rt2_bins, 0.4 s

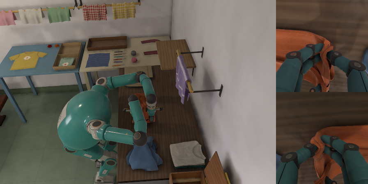R 359 -69 845, 0 8 -100, 4 100 8, 0, tips 0 -12 146, 12 5 147, -12 5 146. L 482 -70 846, 0 8 -100, -3 -100 -8, 0, tips 0 13 145, 12 -3 146, -12 -3 146. Base. Camera 397 -1225 2170, 0 74 -67, 100 -4 -5

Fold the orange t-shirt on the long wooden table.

0 130 146 155 123 126 128 255 128 128 128 128 128 128 128 128 128 130 146 155 124 128 128 255 128 128 128 128 128 128 128 128 128 128 128 128
